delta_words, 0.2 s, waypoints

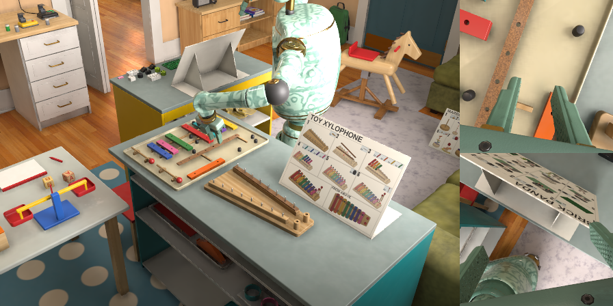R 64 743 2484, -41 91 5, 10 -1 99, 110. L -57 1032 1680, 21 94 27, 79 1 -62, 34. Base. Camera 1127, 0 55 84, 100 0 0

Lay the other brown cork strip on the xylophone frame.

R up 2 tipaway 0 L left 22 down 11 away 28 cw 7 B500500500
